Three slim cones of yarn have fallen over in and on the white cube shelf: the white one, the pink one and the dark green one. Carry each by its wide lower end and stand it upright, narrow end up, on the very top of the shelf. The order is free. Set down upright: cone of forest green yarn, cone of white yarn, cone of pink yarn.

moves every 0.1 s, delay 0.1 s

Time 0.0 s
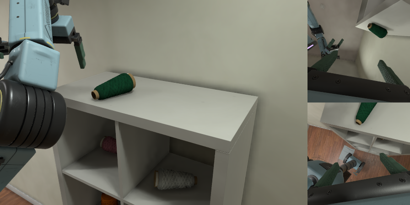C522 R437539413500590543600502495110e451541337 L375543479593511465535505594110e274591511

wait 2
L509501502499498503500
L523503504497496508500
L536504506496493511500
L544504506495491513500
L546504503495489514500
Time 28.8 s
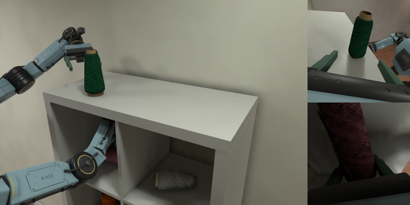C522 R442666503480594527458517411073e439625415 L430562501544546422412502452110e354577510

R500500500
hold
R500499499
R496498494501499499500
R491498487503497499500
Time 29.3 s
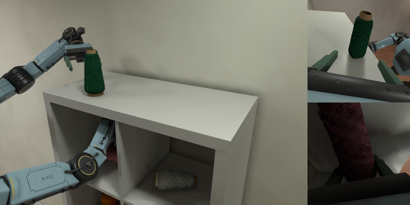C522 R442665503480594528458517411073e439625415 L430562501544546422412502452110e354577510

R487497479504496498500
R485497472505495498500e516524470
R483496467505495498500
R482495463506494498500
R481495459506494498500 L500500500
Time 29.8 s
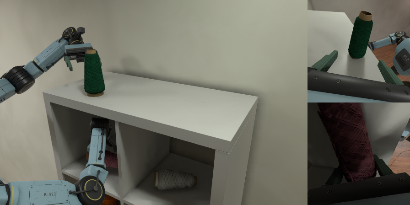C522 R434663488481592534467527410073e447637401 L430562501544546422412502452110e354577510

R482493455506494498500
R484491452507494497500
R486489451507494497500
R490487450506494497500
R495484450506493496500
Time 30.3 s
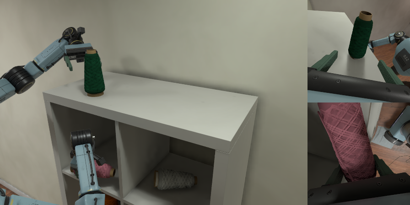C522 R425659463482588544478541411073e453648378 L430561501544546422412502452110e354577510

R502481451506493495500
R509477454506494494500
R518472459506494492500e514487460
R526469465506494490500e515481463
R533466472505494488500e516476467
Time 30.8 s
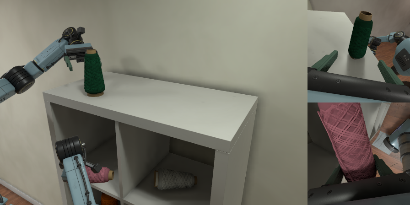C522 R429647438487584553495553415073e460645355 L430561501544546422412502452110e354577510

R537463478505495487500
R537461482506496487500
R535459483506496486500
R532457484506496484500
R529457486506496483500
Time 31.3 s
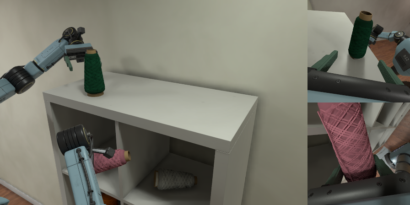C522 R448626426503579561516560422073e467631339 L430561501544546422412502452110e354577510

R526457488506497483500e506480487
R524458489506497483500e504482491
R522458492506497482500
R521458495506497482500
R520458499505497482500
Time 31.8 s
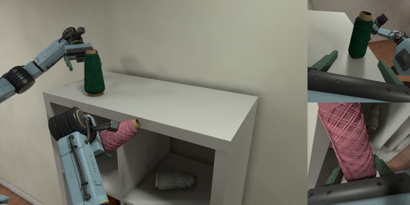C522 R461603420523567571541559430073e470619333 L430561501544546422412502452110e354577510

R521459503505498482500
R521459506505498482500
R521460509504497482500
R522462513503497482500
R522464517502498482500
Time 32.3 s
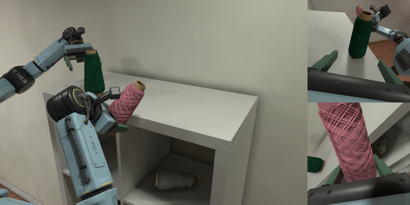C522 R473580423539550577563546438073e473610336 L430561501544546422412502452110e354577510

R523467522502499481500e505491523
R524471526501499481500
R525477530501498481500
R525482532500499481500
R524491534500499482500
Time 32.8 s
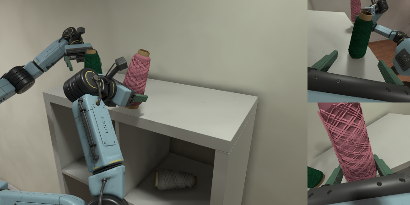C522 R486565437551533579577522441073e475604347 L430561501544546423412502452110e354577510

R522498534500499484500
R519508529499500486500
R514515522499500489500
R507519512500500494500
R502518504500500497500
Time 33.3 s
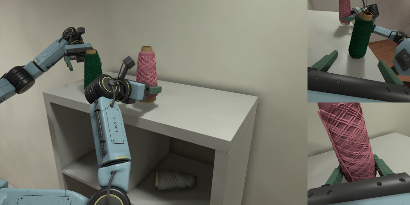C522 R496567452558520579581501441073e475607355 L430562501544546422412502452110e354577510

R500511500
hold
hold
hold
R500501500
R500504500
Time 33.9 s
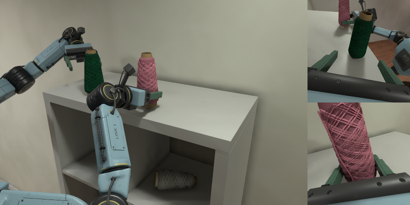C522 R496571453558519579581499441073e475610354 L430561501544546422412502452110e354577510

R500506500
R500506500
R500505500
R500505500
R500506500e499506499
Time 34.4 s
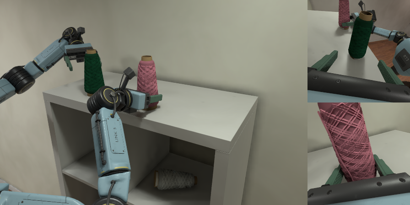C522 R496574453558519579581499441073e475612353 L430561501544546422412502452110e354577510

R500500500500500500500
hold
hold
hold
hold
hold
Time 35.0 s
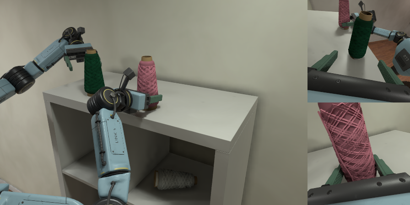C522 R496574453558518579581500441073e474612353 L430561501544546422412502452110e354577510

R500500500500500500537
hold
hold
hold
hold
hold
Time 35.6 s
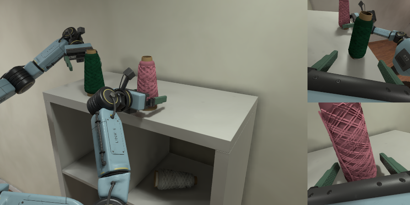C522 R496574453558518579581500441110e474612353 L430561501544546422412502452110e354577510

hold
R496499494
R489496485
R481493475
R476491468500500500496
R478499463499501505500
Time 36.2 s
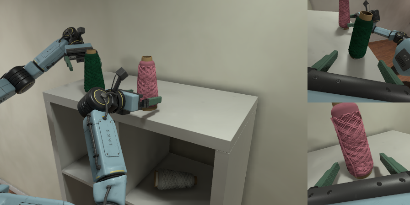C522 R490572445558518579581500441109e475611348 L430561501544546422412502452110e354577510

R484513459497502511496
R489525459496504516500
R491531462496505517500
R493536469495506517500
R496540478494506517500
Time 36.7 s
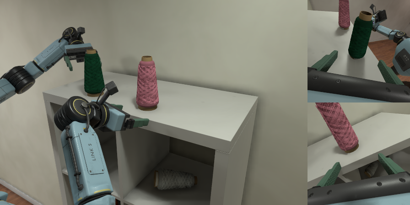C522 R483582424557536574575514436102e472609330 L430561501544546422412502452110e354577510

R500544487494506517500
R503548493494506517500
R506551499495506517500
R509552504495506517500
R510552509495506517500
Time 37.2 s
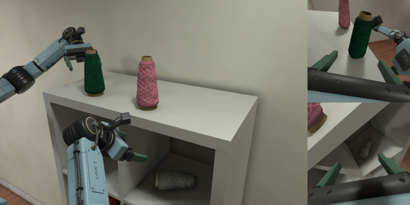C522 R484608419549560563560529426102e468612321 L430561501544546422412502452110e354577510

R511552512495506516500
R511552515495506515500
R511551518496506514500
R511549521496507514500
R510548523495507514500
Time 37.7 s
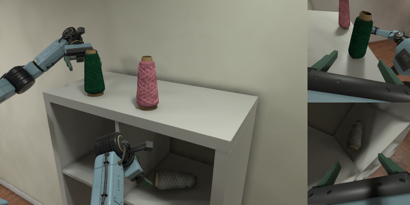C522 R490636427535578552541538417102e468623329 L430561501544546423412502452110e354577510

R510545526495507514500
R511542529494507514500
R511535532493507514500
R511527535493507514500
R512517532493506512500
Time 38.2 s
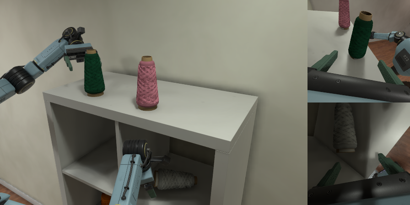C522 R496658443517591539519535408102e468632350 L430561501544546423412502452110e354577510

R512509527493505510500
R510503520494503508500
R508502514496502506500
R507501508497501504500
hold
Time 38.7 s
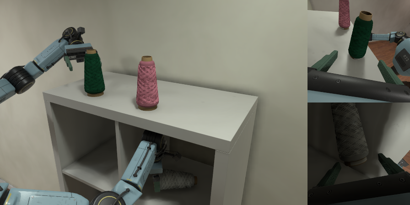C522 R501663455504596527507527404102e467627373 L430561501544546422412502452110e354577510

hold
hold
R500501500
R504505504499501502500
R509510507498501504500
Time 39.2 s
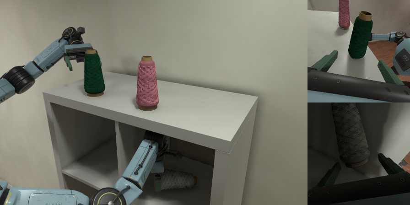C522 R502663455503596526507526404102e467626375 L430561501544546422412502452110e354577510

R511512508499500505500
R511513507499500505500
R510511505499500504500
R508510503499499503500
R506508501500499502500
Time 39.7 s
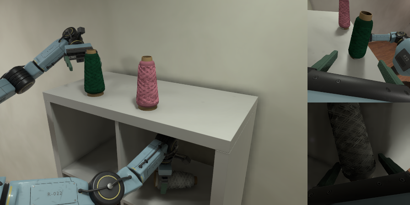C522 R508669459495597524504524403102e465621386 L430561501544546423412502452110e354577510

R505507501500500501500
hold
R501501500
R500500499500500500500
R500500500500500500496
hold
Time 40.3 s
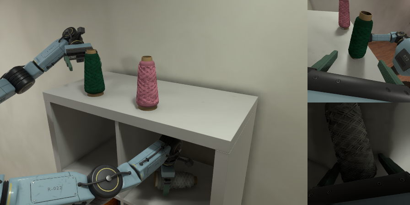C522 R510671459493597524505524403102e463619391 L430561501544546422412502452110e354577510

R500500500
R500500500500500500496
hold
R500500500500500500496
hold
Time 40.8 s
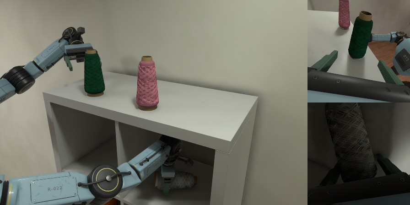C522 R510671459493597524505524403094e463619391 L430561501544546422412502452110e354577510

R500500500500500500496
hold
R500500500500500500496
hold
R500501499500500500496
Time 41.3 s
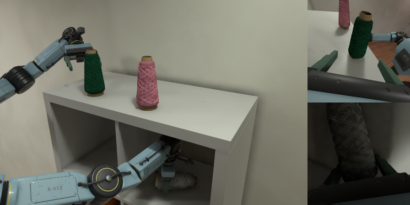C522 R510671460493597524505524403082e463619391 L430561501544546422412502452110e354577510

hold
R500502499500500500496
hold
hold
R500501499
R500495499
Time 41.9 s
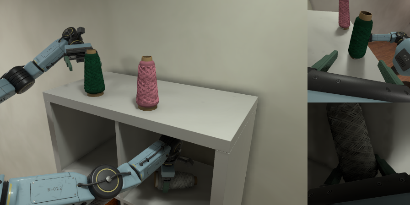C522 R510671460493597524504525403080e463619390 L430561501544546422412502452110e354577510

R500488498500500499500
R500483499502500498500
R499485498502500498500
R499491499
R500496500
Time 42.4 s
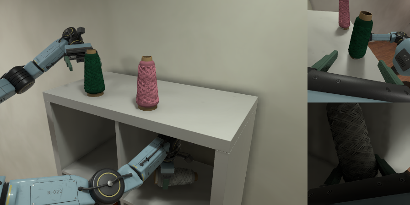C522 R509665459495597526505526404079e465620386 L430561501544546422412502452110e354577510

hold
hold
R501499492501500497500
R502499482501500494500
R502499472501500493500
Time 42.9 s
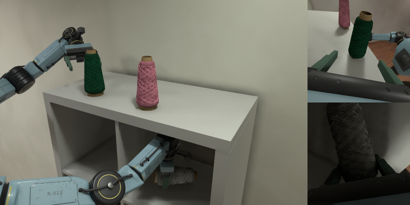C522 R509664458497596526506526404079e466621384 L430562502544546422412502452110e354577510

R500497468502500492500
R497495463502499490500
R494493460501499489500
R492487458501500488500
R491482456502500488500
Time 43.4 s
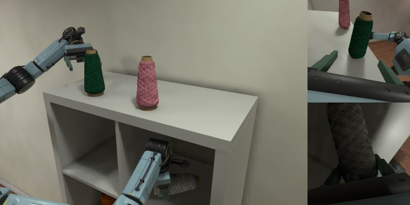C522 R508663439514595529511528404079e469629358 L430562501544546422412502452110e354577510

R490477456502499487500
R490473457501499487500
R490468460501499487500
R490464463501500487500
R491460466501500486500
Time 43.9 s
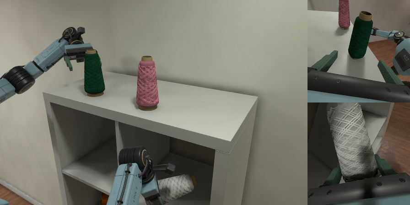C522 R503650416536588532518527405079e467624328 L430561501544546422412502452110e354577510

R492457469502499486500
R493454473502498486500
R495451477502498485500
R499447483503498484500
R501446488503497484500
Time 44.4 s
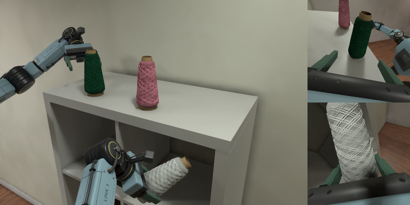C522 R499626399558573536527524407079e462608308 L430561501544546422412502452110e354577510

R504445494503495484500
R508444499504494483500
R511445504505494484500
R513447508505494484500
R514450512505493484500
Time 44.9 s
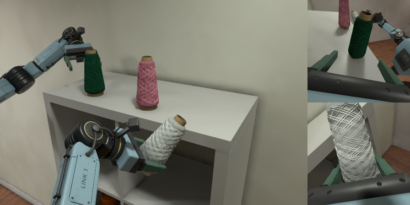C522 R501596396573550546542520411079e459600303 L430561501544546422412502452110e354577510

R516453514506492484500
R518456518506492484500
R519460522505492484500
R521466529505491485500
R524473534505491485500
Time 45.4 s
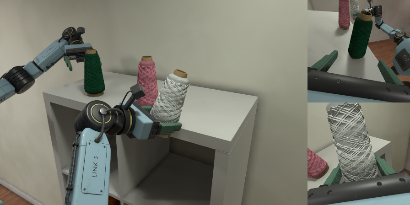C522 R510571405576522561559513421079e465604312 L430561501544546423412502452110e354577510

R524482536505492485500
R522492536504493486500
R518503531503494489500
R513512524502496492500
R507518514501497496500
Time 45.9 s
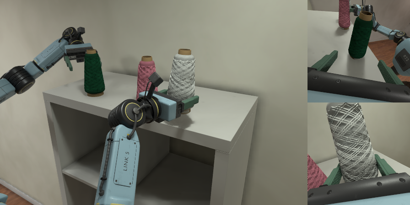C522 R522563424569499572572502431079e470611327 L430561501544546423412502452110e354577510

R502518505
R500511500
R499504499500500499500
hold
hold
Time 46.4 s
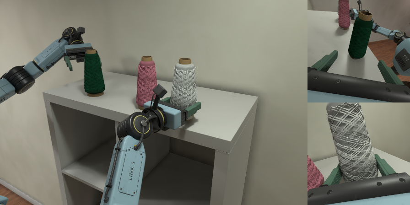C522 R524570427567495574574500433079e470615327 L430561501544546422412502452110e354577510

hold
R500502500
R500504500
R500506500e499505501
R500506500
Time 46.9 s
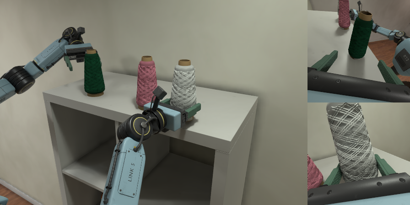C522 R524571427567495574574500433079e469615327 L430561501544546422412502452110e354577510

R500506500
R500505500
R500500500
hold
hold
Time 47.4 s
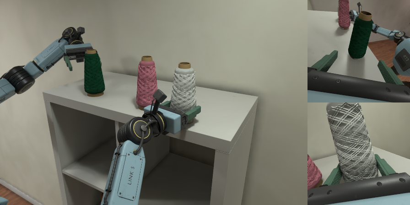C522 R524572427567495574574500433079e469617327 L430561501544546423412502452110e354577510

hold
hold
hold
R500500500500500500531
hold
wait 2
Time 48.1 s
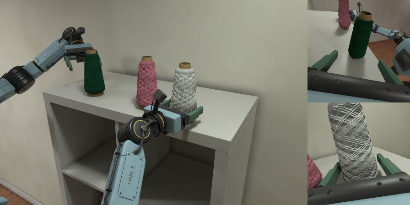C522 R524572427567495574574500433103e469617327 L430561501544546422412502452110e354577510

hold
R495499495
R486498486
R478498476
R473497469
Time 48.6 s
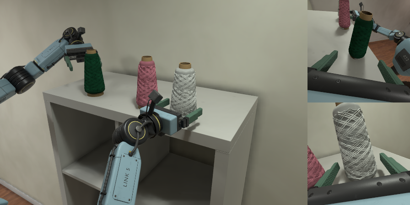C522 R520572423567495574574500433110e468616323 L430562502544546422412502452110e354577510

R473490472499501500500
R476481480
R478476484500501499500
R479474485501501498500
R484480488
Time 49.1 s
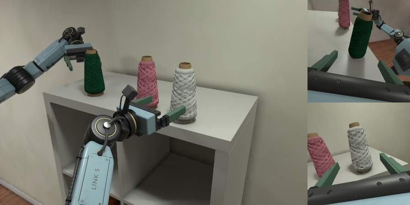C522 R507564410568494573573499432110e461605307 L430562502544546422412502452110e354577510

R493491494
hold
hold
hold
hold
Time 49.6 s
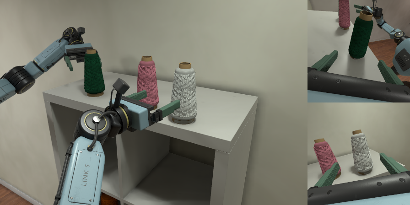C522 R504560408568494573573499431110e459602304 L430562501544546422412502452110e354577510

hold
R500500500
R500500500
hold
hold
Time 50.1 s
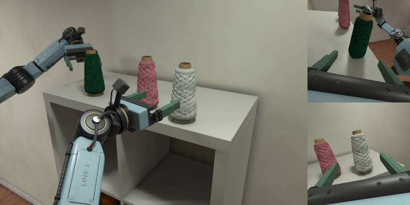C522 R504560408568494573573499431110e459602304 L430562501544546422412502452110e354577510

hold
hold
hold
hold
hold
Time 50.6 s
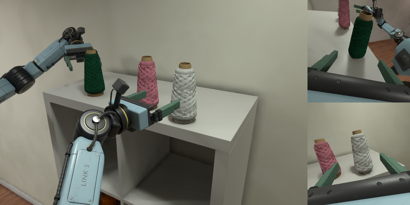C522 R504560408568494573573499431110e459602304 L430562501544546422412502452110e354577510

hold
hold
hold
hold
hold
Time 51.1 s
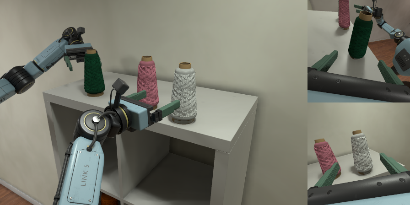C522 R504560408568494573573499431110e459602304 L430561501544546422412502452110e354577510

done
